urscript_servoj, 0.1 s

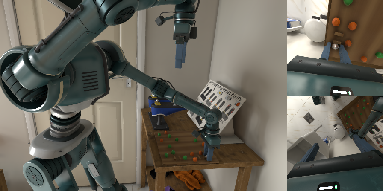R joints 129 2 -97 71 128 -97 69, 413 52 487, 0 0 -100, 0 100 0, 110. L joints 55 25 -66 55 60 -78 48, 563 224 21, 1 -1 -100, -36 93 -1, 28. Torso joints 438. Base. Camera 475 -613 583, -26 91 -32, 96 28 2
servoj([2.2455, 0.0325, -1.6994, 1.2437, 2.2419, -1.6963, 1.2098]) # right
rq_move(0) # right
servoj([0.9687, 0.4326, -1.1482, 0.9647, 1.0540, -1.3663, 0.8356]) # left
rq_move(190) # left
set_torso([0.438])
set_base([0.000, 0.000, 0.0000])

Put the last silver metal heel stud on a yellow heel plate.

servoj([0.9674, 0.4357, -1.1477, 0.9684, 1.0544, -1.3666, 0.8358]) # left
rq_move(255) # left
set_base([0.000, 0.000, -0.0004])
